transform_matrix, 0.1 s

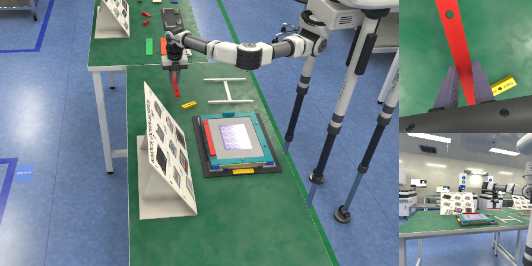R 786 -167 878, 1 0 -100, -100 8 0, 19. Base. Camera 1148 1335 1905, -24 -72 -65, -96 28 5
matrix: -0.083 -0.997 0.005 0.786 -0.997 0.083 0.004 -0.167 -0.005 -0.005 -1.000 0.878; gripper: 0.019
base: 0.000 0.000 0.000

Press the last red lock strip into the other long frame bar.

matrix: -0.091 -0.996 0.002 0.760 -0.996 0.091 0.006 -0.127 -0.006 -0.001 -1.000 0.902; gripper: 0.008
